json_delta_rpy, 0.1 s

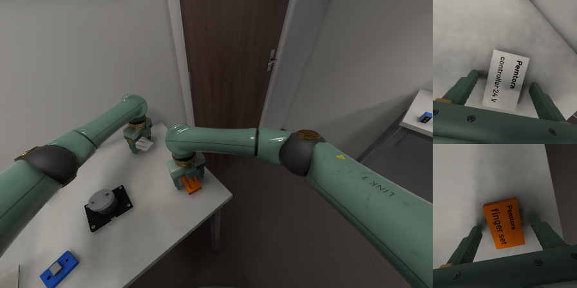R 449 95 21, 0 0 -100, 52 -86 0, 80. L 636 332 22, 9 22 -97, 94 -33 1, 85. Base. Head 0 45. Camera 143 0 511, 71 0 -70, 0 -100 0

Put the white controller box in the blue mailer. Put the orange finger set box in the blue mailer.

{"right": {"position": {"x": 0.2, "y": -0.1, "z": -1.1}}, "left": {"position": {"x": 0.7, "y": -0.3, "z": -1.3}}}
